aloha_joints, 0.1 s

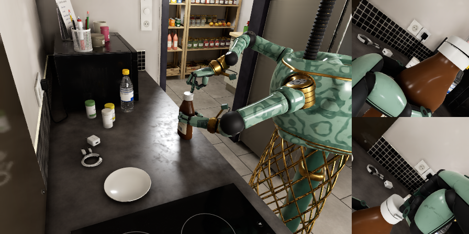R joints 109 13 75 105 -137 -49 82, 444 94 215, 31 23 -92, 74 55 39, 0, tips 18 37 68, 15 39 104, 5 37 63. L joints 69 41 57 115 -39 87 29, 453 111 116, 77 -64 -7, -64 -77 0, 45, tips 12 -8 104, 18 -65 106, 3 -65 105. Torso joints 787. Camera 190 955 596, 30 -82 -49, -93 -37 6
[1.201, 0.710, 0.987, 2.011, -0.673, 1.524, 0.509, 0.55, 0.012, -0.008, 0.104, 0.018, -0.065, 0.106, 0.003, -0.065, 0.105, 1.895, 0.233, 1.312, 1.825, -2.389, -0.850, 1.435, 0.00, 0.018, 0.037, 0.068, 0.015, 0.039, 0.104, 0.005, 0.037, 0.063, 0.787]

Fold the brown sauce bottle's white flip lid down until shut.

[1.203, 0.709, 0.988, 2.007, -0.669, 1.519, 0.510, 0.37, 0.014, -0.031, 0.101, 0.017, -0.049, 0.103, 0.003, -0.057, 0.103, 1.875, 0.225, 1.299, 1.808, -2.396, -0.839, 1.434, 0.00, 0.018, 0.037, 0.068, 0.015, 0.040, 0.104, 0.005, 0.037, 0.062, 0.786]
